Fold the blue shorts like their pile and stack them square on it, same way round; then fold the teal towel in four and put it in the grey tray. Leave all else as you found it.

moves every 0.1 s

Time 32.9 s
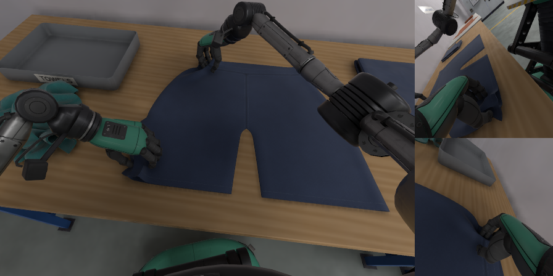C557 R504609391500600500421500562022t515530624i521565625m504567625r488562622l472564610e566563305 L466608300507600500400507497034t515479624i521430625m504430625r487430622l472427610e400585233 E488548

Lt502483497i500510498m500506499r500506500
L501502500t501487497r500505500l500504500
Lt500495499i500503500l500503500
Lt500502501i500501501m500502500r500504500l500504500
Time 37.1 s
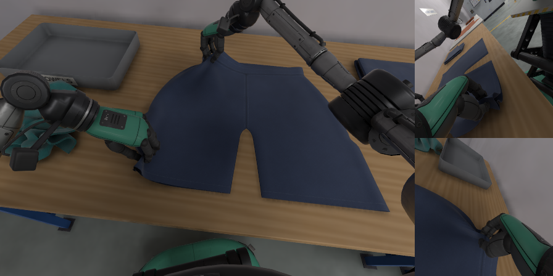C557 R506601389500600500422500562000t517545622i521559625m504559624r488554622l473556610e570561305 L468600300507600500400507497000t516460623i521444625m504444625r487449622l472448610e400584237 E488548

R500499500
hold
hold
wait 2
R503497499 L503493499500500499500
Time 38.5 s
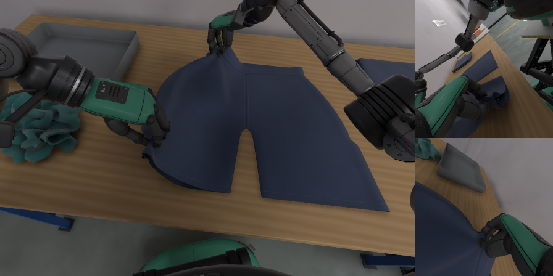C557 R511594389494600505422492562000t517545622i521559625m504559624r488554622l473556610e577561303 L478581299516599500401516497000t516460623i521444625m504444625r487449622l472448610e403583245 E488548

R508491499502500503500 L518474498500500496500
R507491498502500503500 L519474498500500495500
R507490498502500503500 L520475498501500495500
R508491498502500502500 L521477497501500495500
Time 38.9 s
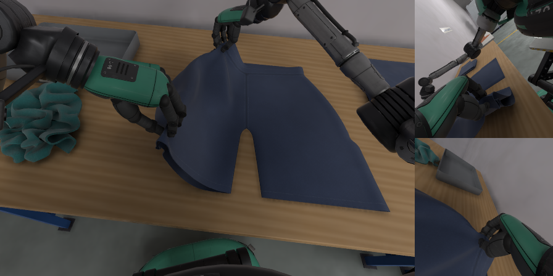C557 R515590388489599508422487562000t517545622i521559625m504559624r488554622l473556610e582561301 L486570298523597501403523497000t516460623i521444625m504444625r487449622l472448610e408582252 E488548

R508491499502500502500 L522478497500500495500
R508492499502500503500 L523479497500500496500
R509492499502500503500 L523480498500500496500e517498515
R509493498502500503500 L524482497500500496500e517499513
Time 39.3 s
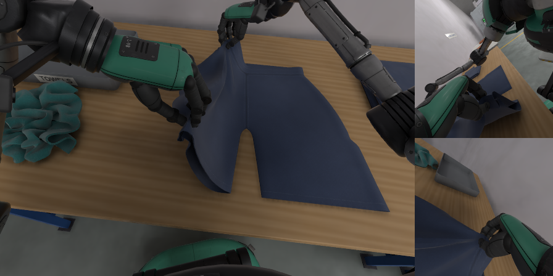C557 R518587388486598511423482561000t517545622i521559625m504559624r488554622l473556610e585561299 L496561297529596500404529497000t516460623i521444625m504444625r487449622l472448610e414581260 E488548

R508492498502500503500 L524484497500500496500e515499512
R507494498502500502500 L523486497501499496500
R507494499502500502500 L522488497500500496500
R507494499502500502500 L521490497500500496500
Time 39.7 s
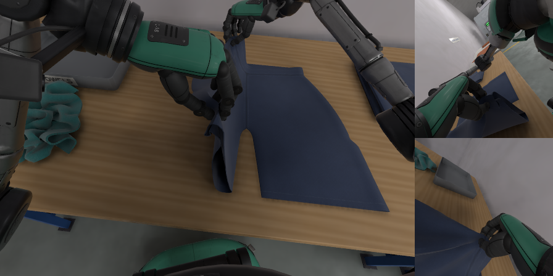C557 R521584388482597514424477561000t517545622i521559625m504559624r488554622l473556610e589562297 L506555296534594500406534497000t516460623i521444625m504444625r487449622l472448610e420580265 E488548

R507495499501500502500 L520492498500500496500
R506496499501500502500 L518493498501500497500
R505496499 L515494498501500498500e504496506
L508497498e499495504
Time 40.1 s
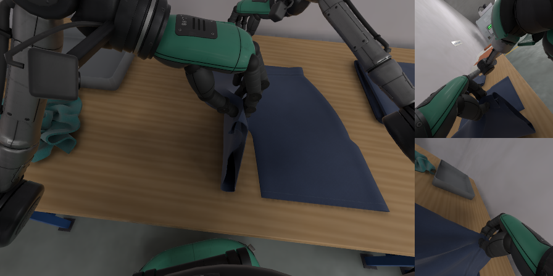C557 R523582388480597515424475560000t517545622i521559625m504559624r488554622l473556610e591562295 L514553295537593501407537498000t516460623i521444625m504444625r487449621l472448610e424579268 E488548

hold
R500500500501500500500 L500499500
L500499500
hold
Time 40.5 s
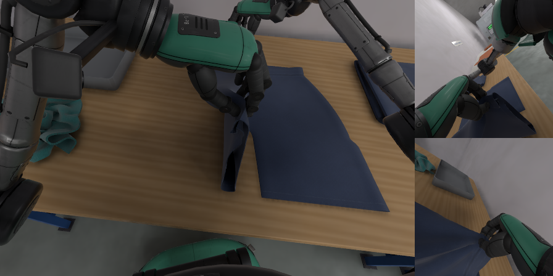C557 R524582388480597516424474560000t517545622i521559625m504559624r488554622l473556610e591562295 L514553295537593501407537497000t516460623i521444625m504444625r487449621l472448610e424578268 E488548

hold
hold
hold
hold
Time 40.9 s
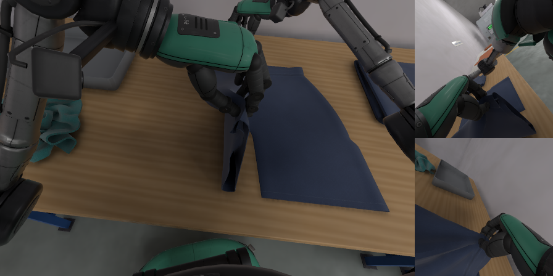C557 R524582388480597516424474560000t517545622i521559625m504559624r488554622l473556610e591562295 L514553295537593501407537497000t516460623i521444625m504444625r487449621l472448610e424578268 E488548

B499498500
B497491500
B493480500
B490469500
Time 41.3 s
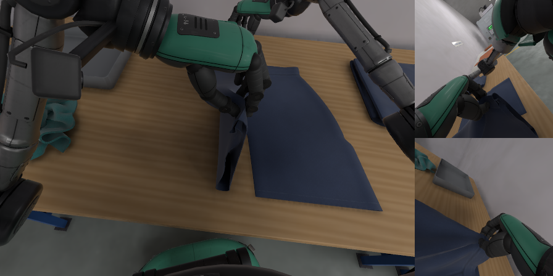C557 R524582388480597516424475560000t517545622i521559625m504559624r488554622l473556610e591562295 L514553295538593501408538497000t516460623i521444625m504444625r487449621l472448610e424578268 E488548

B488463500
B487461499
B487464499
B490471500
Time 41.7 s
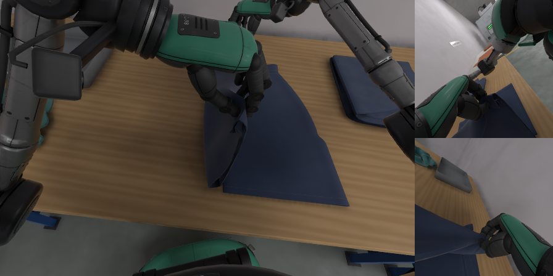C557 R523582388480597516424474560000t517545622i521559625m504558624r488554622l473556610e591562295 L514553295537593501407537497000t516460623i521444625m504444625r487449621l472448610e423578268 E488548

B494482500
hold
hold
hold
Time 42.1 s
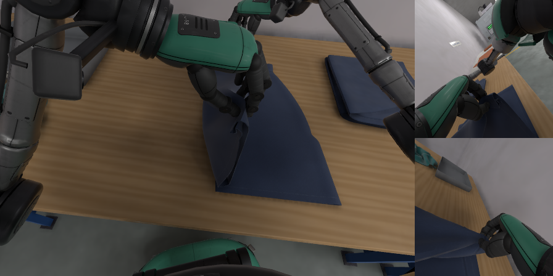C557 R524582388480597516424474560000t517545622i521559625m504558624r488554622l473556610e592562295 L514553295537593501407537497000t516460623i521444625m504444625r487449621l472448610e424578268 E488548

hold
hold
hold
hold
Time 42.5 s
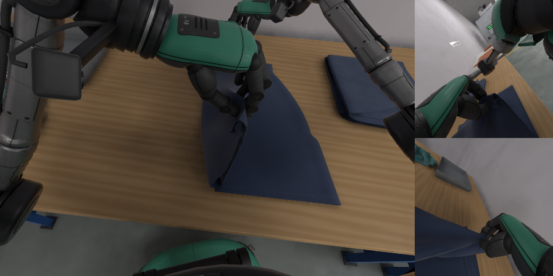C557 R523582388480597516424474560000t517545622i521559625m504558624r488554622l473556610e591562295 L514553295537593501407537497000t516460623i521444625m504444625r487449621l472448610e424578268 E488548

hold
hold
hold
hold
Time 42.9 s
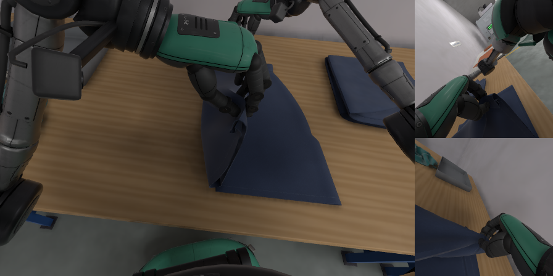C557 R524582388480597516424474560000t517545622i521559625m504558624r488554622l473556610e591562295 L514553295537593501407537497000t516460623i521444625m504444625r487449621l472448610e424578268 E488548

hold
hold
hold
hold
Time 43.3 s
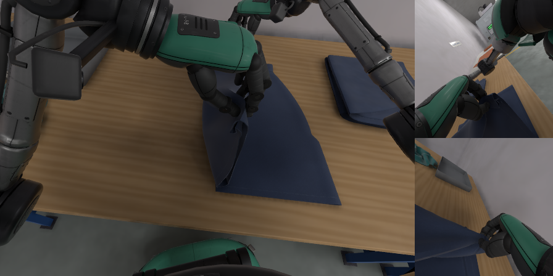C557 R524582388480597516424474560000t517545622i521559625m504558624r488554622l473556610e591562295 L514553295537593501407537497000t516460623i521444625m504444625r487449621l472448610e424578268 E488548

hold
hold
hold
hold
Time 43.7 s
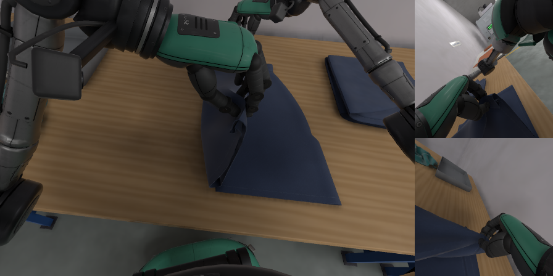C557 R524582388480597516424474560000t517545622i521559625m504558624r488554622l473556610e591562295 L514553295537593501407537497000t516460623i521444625m504444625r487449621l472448610e424578268 E488548

hold
hold
hold
hold
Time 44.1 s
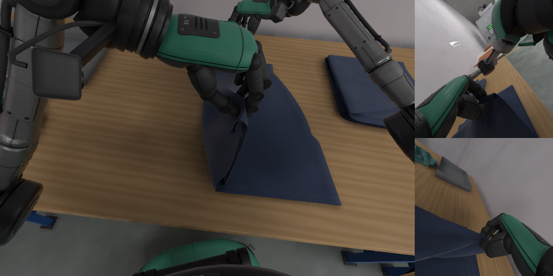C557 R524582388480597516424474560000t517545622i521559625m504558624r488554622l473556610e591562295 L514553295537593501407537497000t516460623i521444625m504444625r487449621l472448610e424578268 E488548

hold
hold
hold
hold
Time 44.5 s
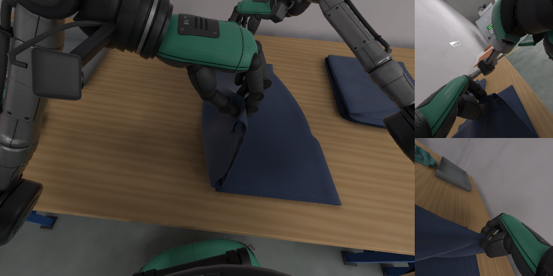C557 R524582388480597516424474560000t517545622i521559625m504558624r488554622l473556610e591562295 L514553295537593501407537497000t516460623i521444625m504444625r487449621l472448610e424578268 E488548

hold
hold
hold
hold
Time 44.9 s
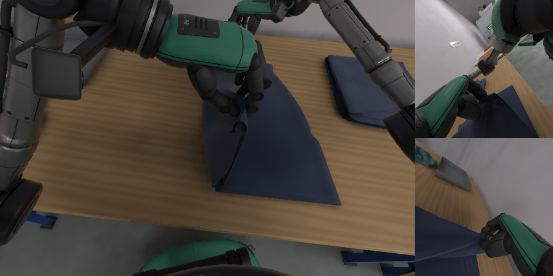C557 R524582388480597516424474560000t517545622i521559625m504558624r488554622l473556610e591562295 L514553295537593501407537497000t516460623i521444625m504444625r487449621l472448610e424578268 E488548

hold
hold
R502501499501499501500 L506502499500500502500
R505502499 L513504499500500503500e501491508
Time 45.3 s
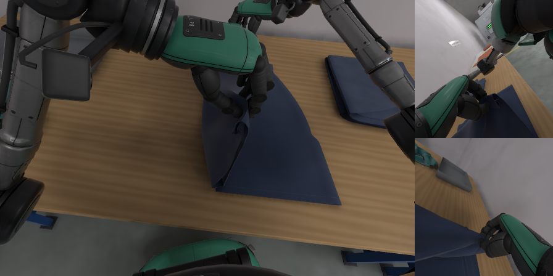C557 R524583388479596517424473560000t517545622i521559625m504558624r488554622l473556610e592562295 L515553295536593501407536497000t516460623i521444625m504444625r487449621l472448610e425578269 E488548

R507503500501499502500 L518505499500500504500e499485512
R507504500502498503500 L519507498500500505500e503486512
R507506499502498503500 L520508498500500506500e505485513
R507505499502498502500 L522509498500500506500e505482514
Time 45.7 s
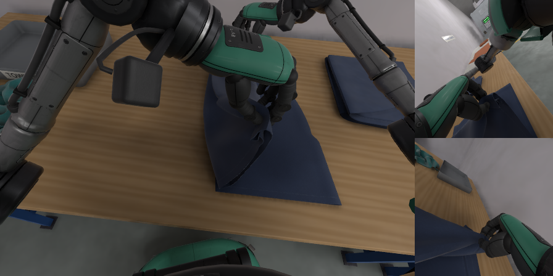C557 R527585387475595518424469557000t517545622i521559625m504558624r488554622l473556610e593564293 L524557294528596500404528498000t516460623i521444625m504444625r487449621l472448610e425571274 E488548

R508506499502497503500 L523511498500500506500e505480514
R508507499502497503500 L523513498500500506500e507480514
R508508499502498503500 L523515498500500507500e513485512
R509507499503498503500 L524517498500501508500
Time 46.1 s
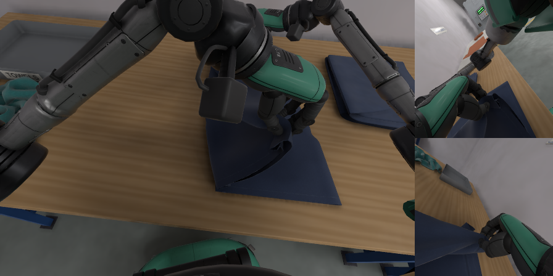C557 R530588387471593520423465553000t517545622i521559625m504558624r488554622l473556610e595566290 L532562293519598500402519498000t516460623i521444625m504444625r487449621l472448610e429563280 E488548

R509508499503497504500 L524518498501501508500
R509508499502497504500 L524519497501500507500
R508509499502497504500 L523520498500500507500
R507509499502497504500 L522521498500500508500e520488507
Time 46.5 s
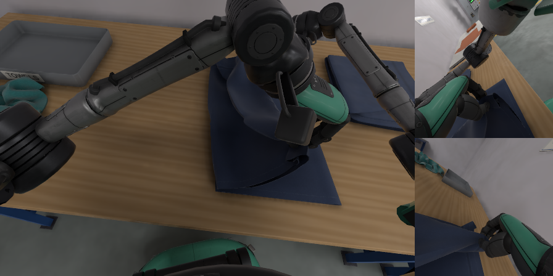C557 R534592387464590523423457548000t517545622i521559625m504558624r488554622l473556610e596568288 L543572293505600500400505499001t516460623i521444625m504444625r487449621l472448610e440561283 E488548

R507509500502497504500 L521522498500500508500e516478510
R507509500502497504500 L520523499501500508500e514474510
R507510499502497503500 L518523499501500507500e515474508
R507509499502497503500 L517523499500501507500e517475506
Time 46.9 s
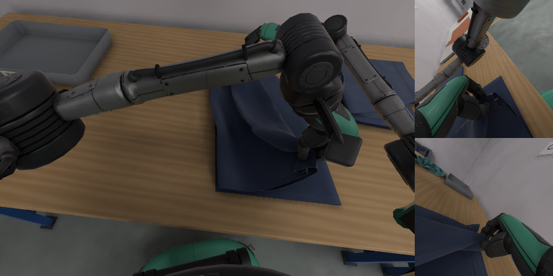C557 R537596387458588524424452543000t517545622i521559625m504558624r488554622l473556610e595571287 L551583292493600500400493500000t516460623i521444625m505444625r487449621l472448610e447551287 E488548

R506509499502497503500 L515523499500501507500e519479504
R506509500502497504500 L514524499500500506500e520490501
R505509500502498504500 L512523499500500506500
R505509500502498503500 L510522499500500506500
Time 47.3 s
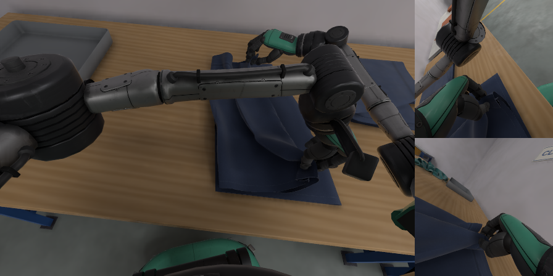C557 R539600387452584525425446539000t517545621i521559625m504558624r488554622l473556610e593573286 L557593291483598500402483501000t516460623i521444625m505444625r487449621l472448610e456545288 E488548

R504508499501498502500 L509521499501500505500
R503506500501498502500 L508520499501500505500e517509495
R503506500501498502500 L506518499500500505500i500510497
R503505500501499502500 L504515500500500504500
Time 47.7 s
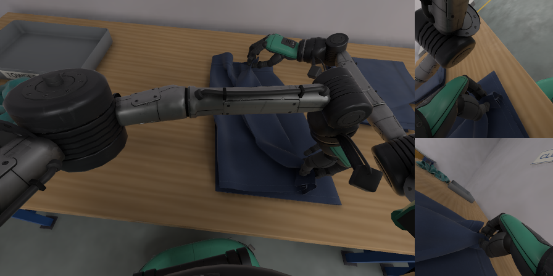C557 R540602387449583525426444536000t517545621i521559625m504558624r488554622l473556610e591574287 L560601291476597500403476500000t516460623i521444625m505444625r487449621l472448610e464548286 E488548

R501503500 L502508500m500504498
L501502499r500501500l500501500
Lt501486495
hold
hold
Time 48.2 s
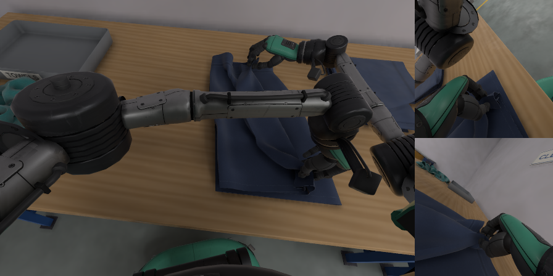C557 R540603387448582525426443536000t517545621i521559625m504558624r488554622l473556610e591575287 L560603291474597500403474500001t516460623i522445626m504445625r487450621l472449610e465549285 E488548

R502500500500499499500 L501500500t500490497i499507497m500503499r500499500l500498500
R503500500499499498500t500506498i499492498 L501500500500500499500t500499500i499501499m500499500r500494500l500495500
R503499500498500497500t500503499i499494499m500499500 L501500500500501497500t499504501i499497500m500497501r500491500l500492500
R503499500498501496500t499502499 L502500500500500497500t499505501i500497500m500497500l500493500
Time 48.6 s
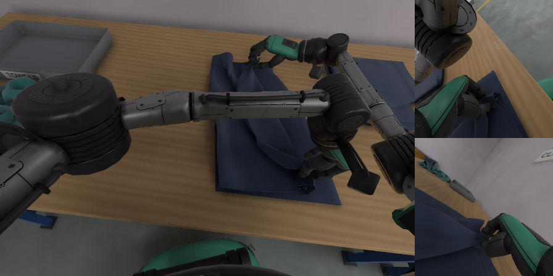C557 R541603387450584523424445536000t516544622i521558625m504558624r488554622l473556610e591574287 L561603291476597500403476501003t516461624i521443626m504443625r487445621l472444610e465550285 E488548

R504499500498500496500t499499500i500497499m500500501r500502500l500502500 L502500499500500497500t499508501i500494500m500495500r500493500l500494499
R505499500498500496500t499494502i500500499m500502501r500505500l500505500 L502500499500500497500t500504500i500497500m500498500r500497500l500496500
R505499500498500495500t499487502i500506500m500506501r500509499l500506500 L503500499500500496500t500506500i500494500m500494500r500494500l500493500
R504499500498500495500t499490502i500504500m500503500r500505500l500505500 L503500499500500496500t500501500i500499500m500498500r500498500l500496500
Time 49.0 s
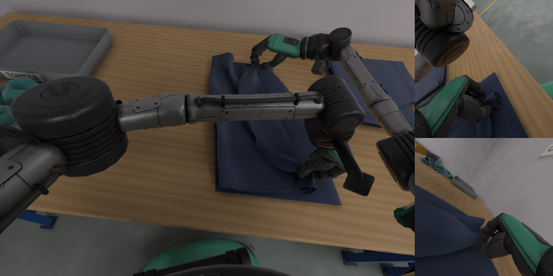C557 R544603387456587521421451538007t515538624i521559625m504560625r488559622l473561610e592572288 L562603291481598500402481501014t515468624i521438626m504439625r487439621l472437609e463551285 E488548

R504499500498500495500t500488501i500508501m500506500r500508500l500507500 L502501500500500497500t500506500i500494500m500493500r500493500l500493500
R505499500498500495500t500496500i500502500m500501500r500503500l500504500 L502500500500500497500t500502500i500498500m500498500r500498500l500498500
R505499500498500495500t500493500i500507500m500506500r500507500l500508500 L502500499500500496500t500507500i500493500m500493500r500493500l500493500
R505499500498500496500t500499500i500501500m500502500r500502500l500503500 L503500499500500496500t500502500i500499500m500499500r500499500l500498500
